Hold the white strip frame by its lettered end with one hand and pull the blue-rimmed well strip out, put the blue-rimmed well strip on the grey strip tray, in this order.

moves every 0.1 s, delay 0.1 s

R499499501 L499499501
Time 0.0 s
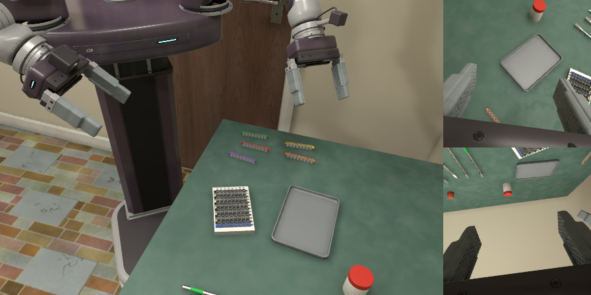C540 R453585370579558479525502597094e405483393 L554599403519571433404498471094e526491449

R505499500492490503500 L493499498501501500500
R513499499480475507500 L483498493503502500500
R519499498472464509500 L474496489504504500500
R520499497470460508500 L468496487505505500500
R520499497470460505500 L465496486505505500500e478490489
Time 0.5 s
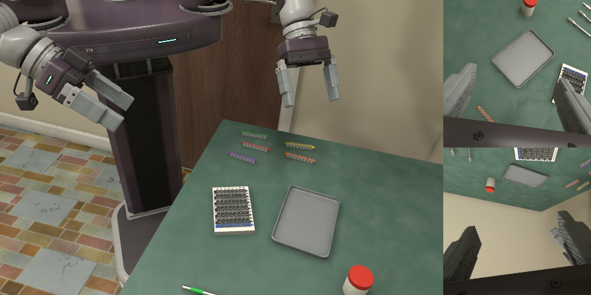C540 R460584369578562493478537590094e410483394 L544598398516575436403500475094e519488446

R520499498470460503500 L464496485505505501500e480490487
R520498498470459501500 L464496485505505501500e480490489
R520498497471458498500 L464496485505506501500e479492490
R520498497472459496500 L464496485505506501500e479492491
R520498498472459494500 L463496485505506501500e481491489
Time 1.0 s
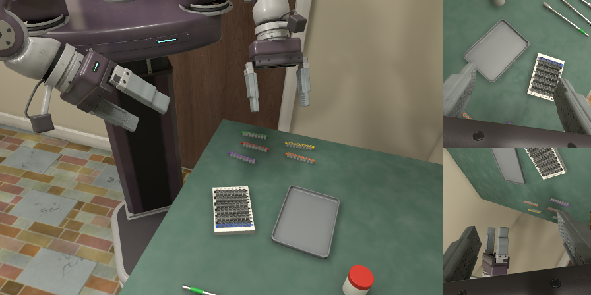C540 R471584367573566517432570522094e417486390 L526596390510581443401501484094e508483440

R520497498473459491500 L463495485505506501500e483493490
R520498498474458489500 L464496486505506501500e483494491
R519498498475459488500 L466496487504506502500
R519497498476459486500 L468496487504505502500
R514497499483469488500 L477497491502504501500
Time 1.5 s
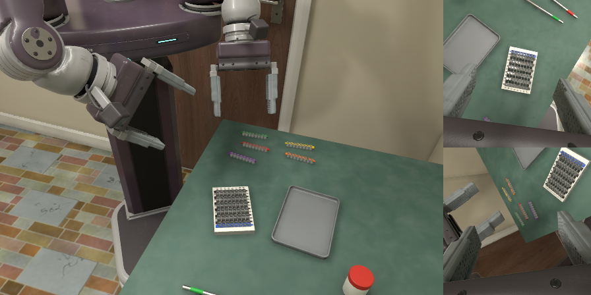C540 R482583365564567538461571441094e425493384 L508594383504586449400501493094e498480437

R506499500493486494500
L497499500
hold
hold
hold
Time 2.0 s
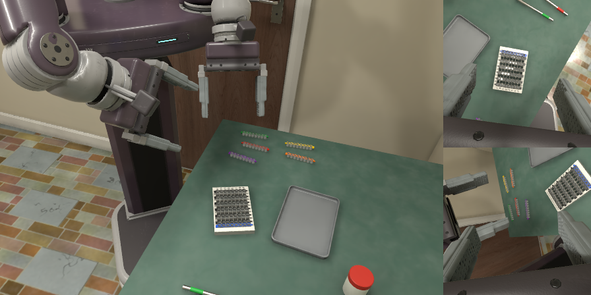C540 R484583365562566542473569432094e426495383 L505594382503586450400500495094e497480437

hold
R499499501
R499498502
hold
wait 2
R500500501 L500500501
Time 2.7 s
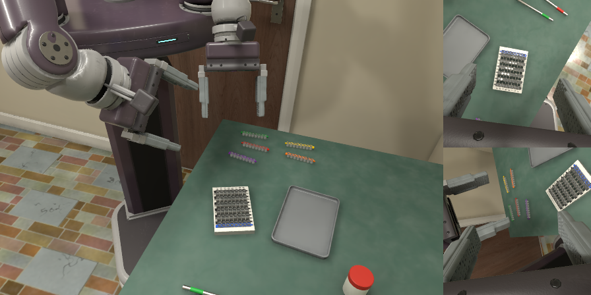C540 R484583365562566542473569433094e426495383 L505594382502586450400500495094e497480436

R500503501e500504500 L500503501e500503499
R499508501e500509500 L499508501e500508499
R499514501e500515500 L499513501e500514500
R499519501e500519499 L499519501e500519499
R500524501e501523498 L500524500e501524497
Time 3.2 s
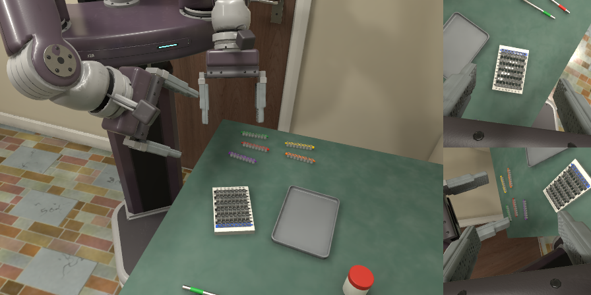C540 R484589365562566542473569433094e426500383 L505600382502586450400500495094e497486436

R500525500e501524498 L500525500e501525497
R500522500e500523500 L500523501e500523499
R499521501e500522500 L499522502e500522500
R499521502e500522500 L499521502e500522500
R499521501e500522500 L499521501e500522499
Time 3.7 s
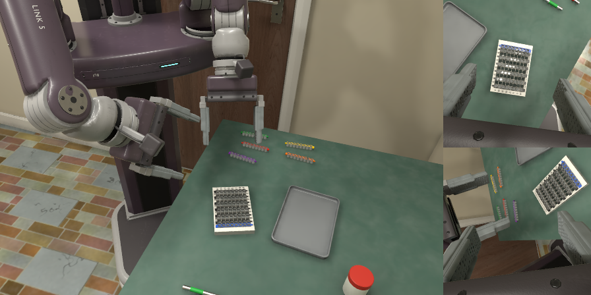C540 R484602365562566542473569433094e427513382 L505613382502586450400500495094e497498435

R500519500e500521500 L500520501e500521500
R500520501e500521500 L500520501e500521500
R500519501e500521500 L499519501e500520501
R499520501e500521500 L499519501e500520500
R499520501e500521500 L499520501e500521500
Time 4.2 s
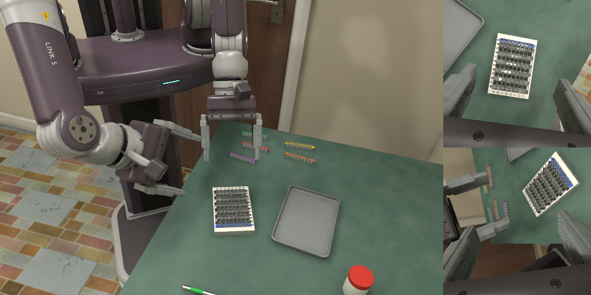C540 R484613365562566542473569433094e427524383 L505624382502586450400500495094e497509435

R499520501e500521500 L500520501e500521500
R500520501e500521500 L500520500e500521500
R500520501e500521500 L500520501e500521499
R499520501e500521500 L499520501e500521500
R499520500e500521500 L499520501e500521500
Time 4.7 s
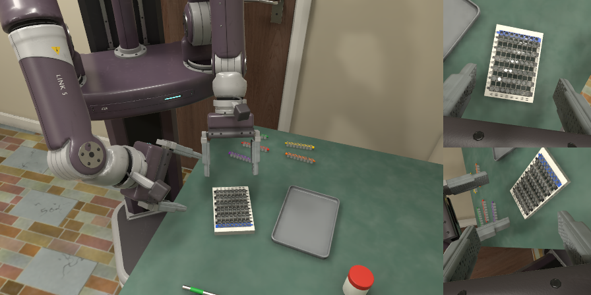C540 R484624365562566542473569433094e427535383 L505635382502586450400500495094e497520435

R499519501e500520500 L499519501e500520501
R500515501e499517502 L500515501e499517503
R500509501e499512502 L500509500e499511504
hold
hold
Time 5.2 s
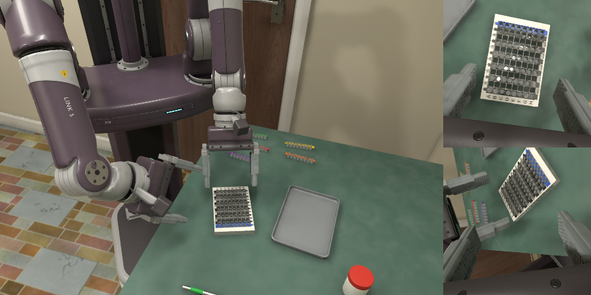C540 R484630365562566542473569433094e426542383 L505641381502586450400500495094e497528437

hold
hold
hold
R506502500492486493485 L500509507503500500500
R513504500486472487500 L501518511506500501500
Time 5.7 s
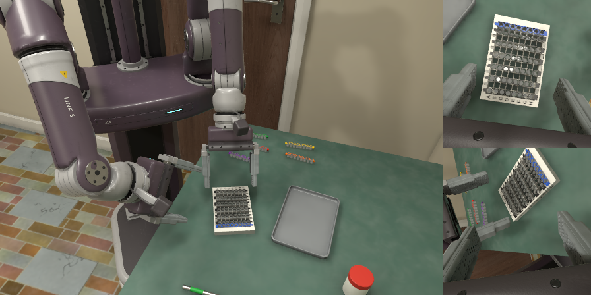C540 R484631365562566544480567428079e427543382 L505643382502587451400500495094e497528436

R517505501484467483500 L501520509505500501500
R517505500484467482500 L501517505
R516504501485468480500 L500513503
R515503501486468479500 L499510502
R515504501487469478500
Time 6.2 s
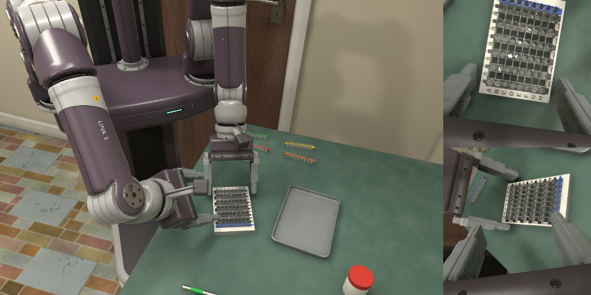C540 R493633365551562560546539420079e436556377 L506651385502589455400500495094e499534430

R516505500488469477500
R516505500489470476500
R515504500490472477500
R509502501494483485500
R503500501498494494500
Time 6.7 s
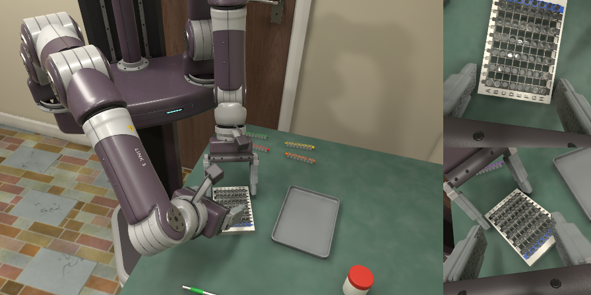C540 R501636365540557572587501451079e443570373 L506652385502589455400500495094e499534430

hold
hold
R499500501
L500500500
L500500500500500500460
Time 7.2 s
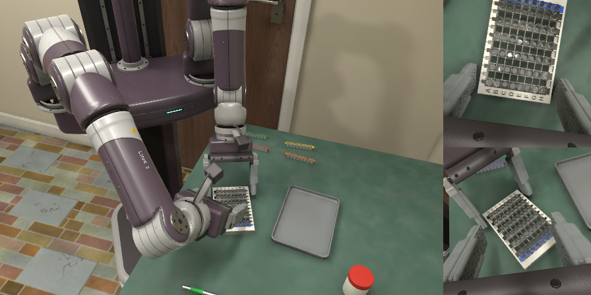C540 R501636365540557572587500451079e443570373 L506652385502589455400500495094e499534430

L499499501500500500460
L499499501500500500460
L499499501500500500490
R499500501 L501499500500503500490
R499503500 L503497499501509500490
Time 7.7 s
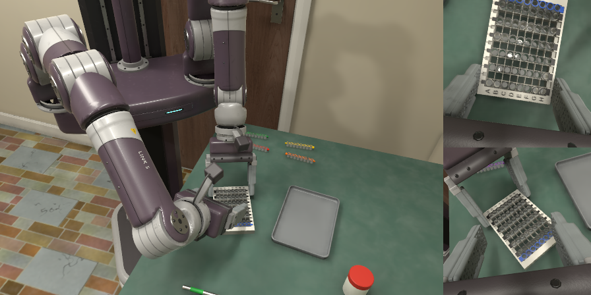C540 R501636365540557571587500451079e443570373 L506652385501589455400499497085e500534429

R499506500 L505497499501514500500
R500507500 L505498499501517500500
R500507500 L505499499500517500500
R499507500 L506499500500517500500
R499508500 L506499499499517500500
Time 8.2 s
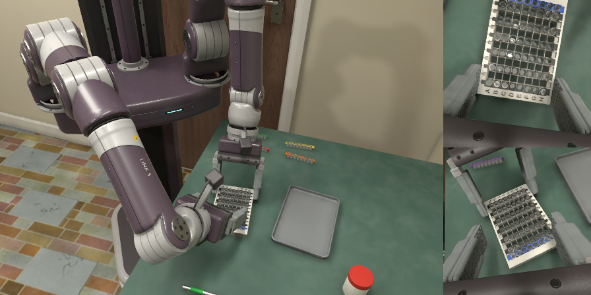C540 R501640364540557572587500451079e443573373 L508651384489590458403499523085e506533426

R499507500 L505499499499517500500
R499507500 L504501499499516500500
R499506500 L504503500499512500500
R499504501 L503504500499507500500
R499501501
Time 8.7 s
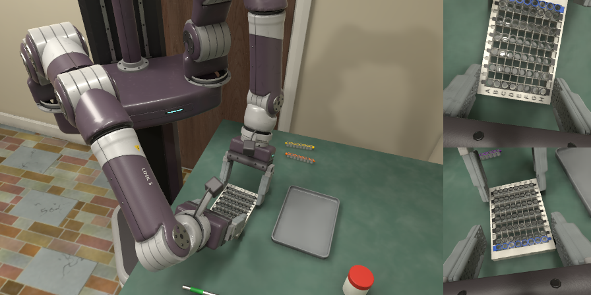C540 R501644364540557572587500451079e444577372 L511652383478589461412500548085e515534422

hold
L499501501500500500500
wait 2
R499504501499500500500
R499509501
R500509501499500500500
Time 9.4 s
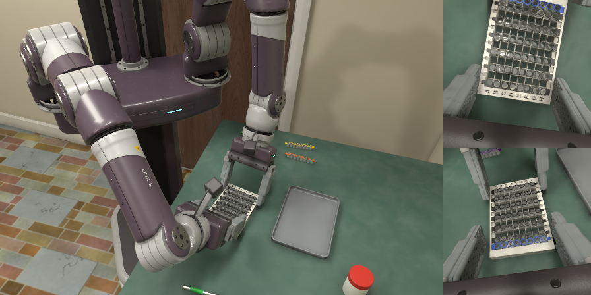C540 R501645364540558571587500451079e444578372 L511652383478589461413500549085e515534422

R500507500499500500500
R499504500
R499502501
hold
hold
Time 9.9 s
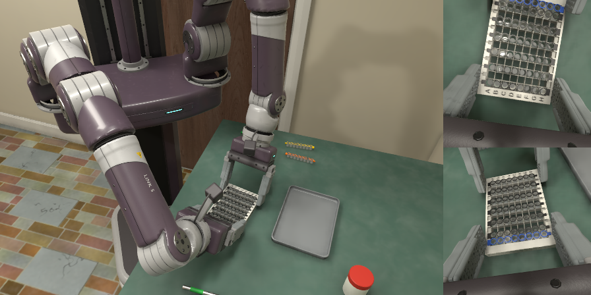C540 R501648364540558571587499451079e444579372 L511652383478589461413500549085e515534422

hold
R499500500499500500460
R499500500499500500460
R500500500500500500490
R500499500500500500490
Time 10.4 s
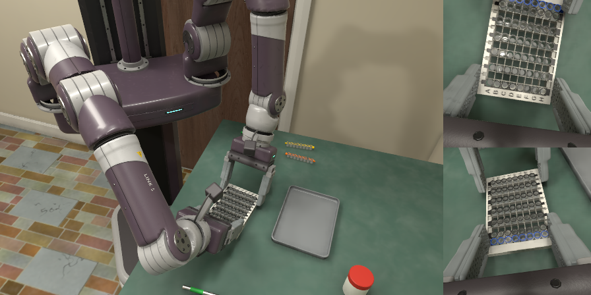C540 R501648364540558571587499451070e444579372 L511652383478589461413500549085e515534422

R500499501499500499490
R499498501499500498500
R499497501498500497500
R499497501497500496500
R499497501498500496500
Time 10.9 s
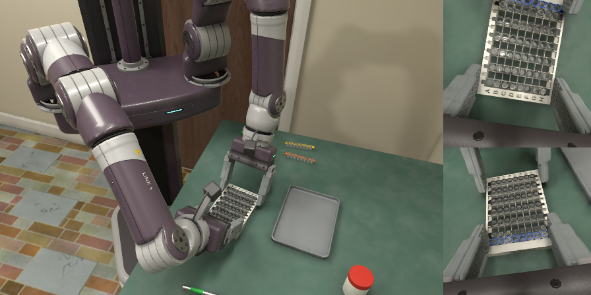C540 R501648364541559569587496451070e444578372 L511652383477589460413500549085e515534422

R500497500500500499500
R500497500501500502500
R500497500502500503500
R500498500503500504500
R500497500503500504500
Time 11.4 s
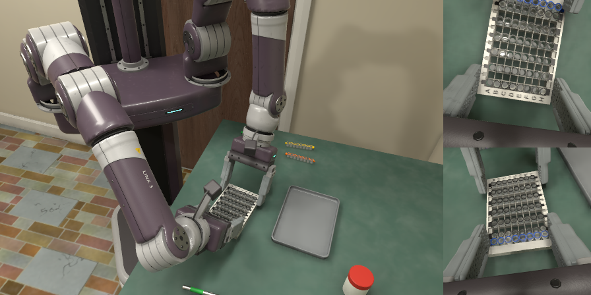C540 R501647364541559570587498451070e444577372 L512652383477589460413500549085e515534422

hold
R499497501499500499500
R499496501499500498500
R499493501499500498500 L499500501
R499494501 L499499501
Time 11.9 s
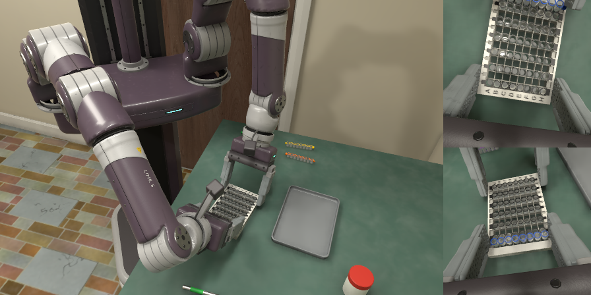C540 R501645364540559570587499451070e444577372 L512652383478589461413500549085e515534422

R499496501500500500500
hold
hold
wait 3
L498499501
hold
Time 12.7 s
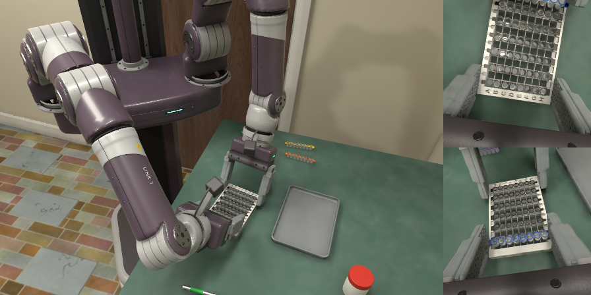C540 R501644364540559570587499451070e444576372 L511652383478589461413499549085e515534422

hold
L499499501
hold
L499498501
R499494501 L498497501500496500500
R501488501500501500500 L496496502501491500500
R512487502499505500500 L494496502501488499500
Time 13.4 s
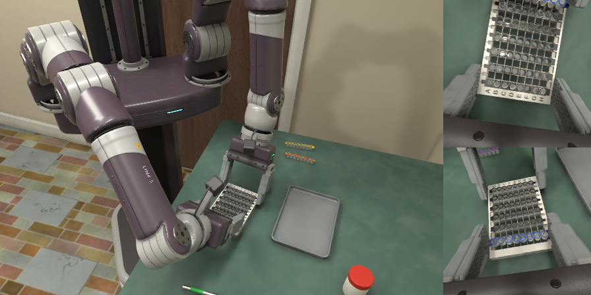C540 R501643364540559570587499451070e444576372 L511652383479589460411499545085e514533423

R524490503499509500500 L494497502501487499500
R537495503499514501500 L494498502500487499500
R545498504499517501500 L495499502500487500500
R549500504499519500500 L494500502500486500500
R549500504499519499500 L494500502500486500500
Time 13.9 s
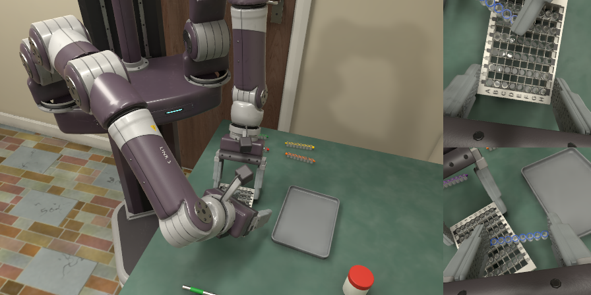C540 R521640366555560558573500431070e449572378 L508651384491590457402499520085e506532427

R550500503500520498500 L494499502500486500500
R549500503500520498500 L494499502499487500500
R547500503501519498500 L495501501499488500500e489504505
R543500503501517498500 L496503501499491500500e492503500
R527499501500511498500 L497502501499495500500
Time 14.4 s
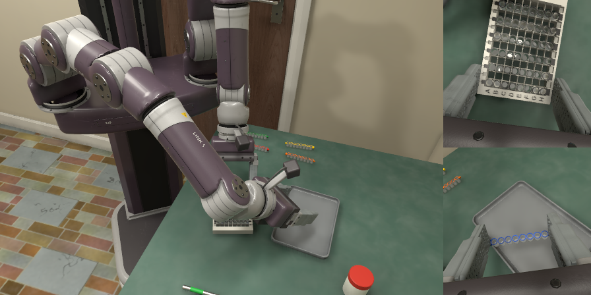C540 R544640367571558541550500413070e456574383 L506652385500590455400499498085e500533430

R510499501
hold
R498499501500501500500
hold
hold
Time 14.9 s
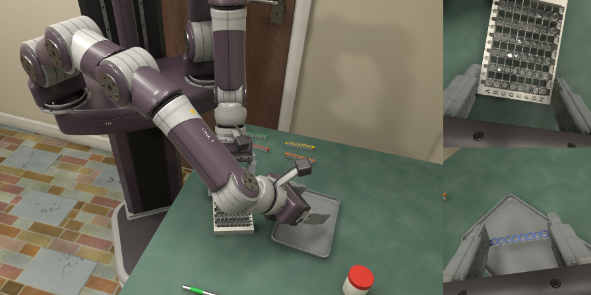C540 R549640367574557535543500410070e458575386 L505652385501589455400499496085e499534430

R500509500
R500519500 L499499500500499500500
R500519500500500500500
R500511500
R499504501
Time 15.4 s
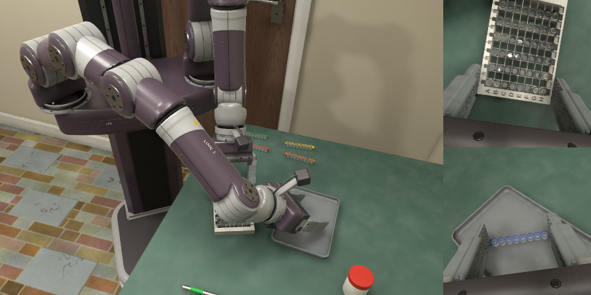C540 R549647367574557535543500410070e459581385 L506652385502589455400499495085e499534430

R499500501499500500500
L499499501
hold
R499499501500500500524 L499499501500500500510
hold
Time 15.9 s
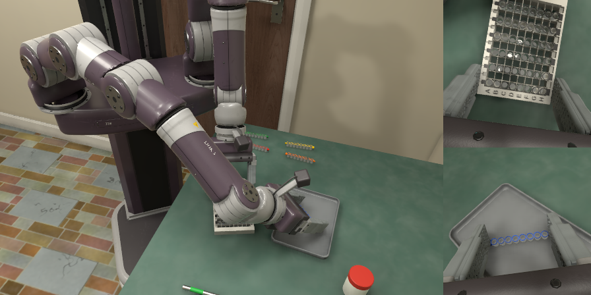C540 R549647367574558535543499410072e459581386 L505652385502589455400499495094e499534430

hold
L499499500
R498497500 L499497500
R498487500 L499488500
R496476499 L500477501
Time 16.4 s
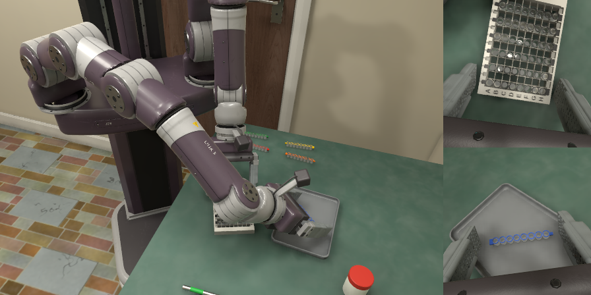C540 R549646367574558535543499410094e459580386 L506650385501589455400499495094e499533431

R489467496 L505467504
R480464492 L511463507
R474463488 L517461509
R473466488 L519465510
R482478492 L513478507
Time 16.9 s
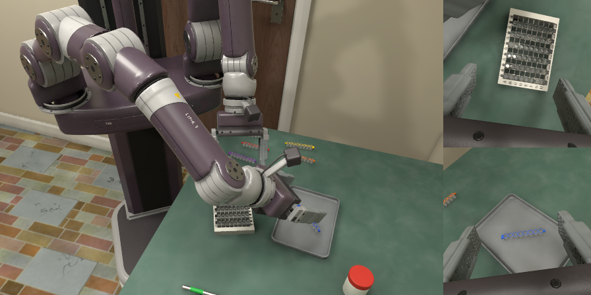C540 R539628362574558534543499410094e452563385 L512632388501589455400499495094e500518442

R493491497 L505492503
hold
hold
hold
L499499501
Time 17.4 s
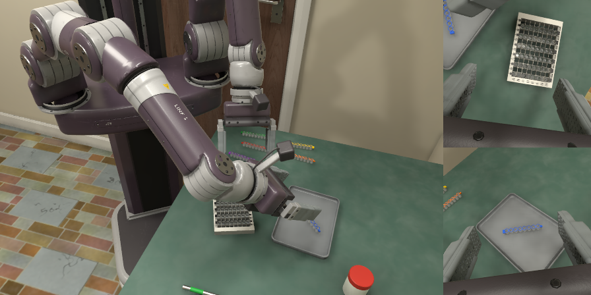C540 R538626361574558535543499410094e451562385 L514630389501589455400499495094e500516443

hold
hold
R499499501
hold
hold
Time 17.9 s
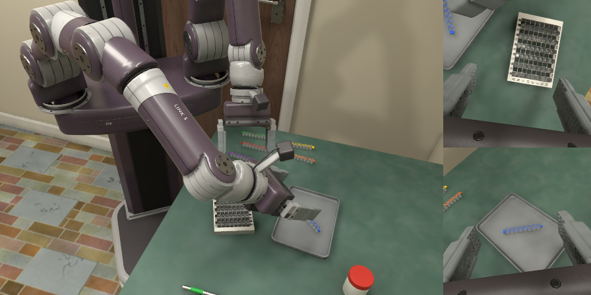C540 R538626361574558535543499410094e451562385 L514630389501589455400499495094e500516443

hold
hold
hold
hold
hold
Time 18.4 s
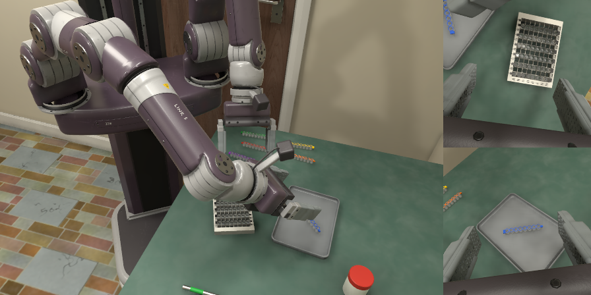C540 R538626361574558535543499410094e451562385 L514630389501589455400499495094e500516443

done
